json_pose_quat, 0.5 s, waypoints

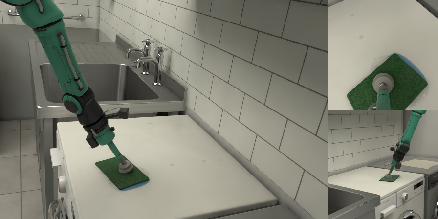R 142 -520 0, -13 -54 -83, -93 36 -9, 40. Camera -636 -243 550, 84 -39 -38, -38 -92 11
{"arm": {"position": [0.142, -0.520, 0.000], "rotation": [0.212, 0.529, -0.797, 0.200], "gripper": 0.040}}

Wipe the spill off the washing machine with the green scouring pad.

{"arm": {"position": [0.126, -0.516, -0.001], "rotation": [0.215, 0.517, -0.805, 0.199]}}
